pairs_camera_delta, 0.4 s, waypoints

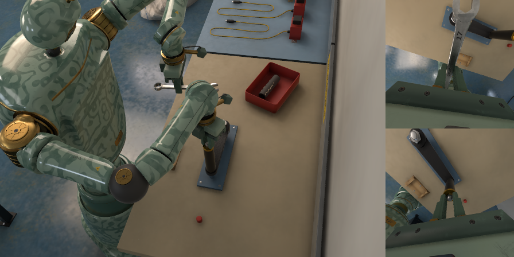R 46 42 1136, 11 60 79, 78 43 -44, 16. L -43 -135 1216, 10 61 79, -15 79 -59, 17. Base. Camera 1955, -11 -61 -78

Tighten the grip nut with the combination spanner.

R: position x=-1 y=+1 z=+0 rotation rx=+0.1 ry=+0.1 rz=+0.1 grip=+15 | L: position x=+0 y=+0 z=+0 rotation rx=+0.0 ry=+0.1 rz=-0.1 grip=-17 | base forward=+0 left=+0 turn_left=+0.0
